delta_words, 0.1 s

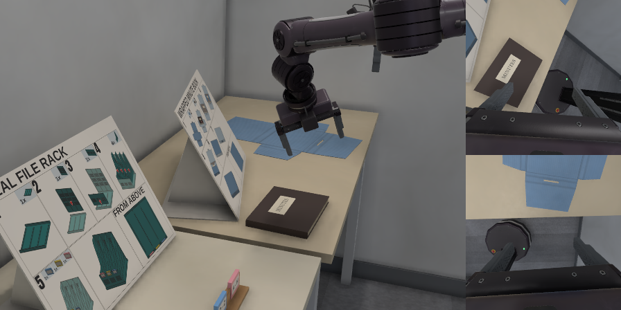R 435 367 1732, 0 100 0, 25 0 97, 110. L 195 443 1250, 33 85 42, 93 -37 2, 110. Base. Camera 650, 1 36 93, 100 -3 0

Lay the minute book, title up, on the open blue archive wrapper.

R right 0 tipaway 0 L left 23 up 5 near 18 tipnear 5 cw 8 tipleft 9
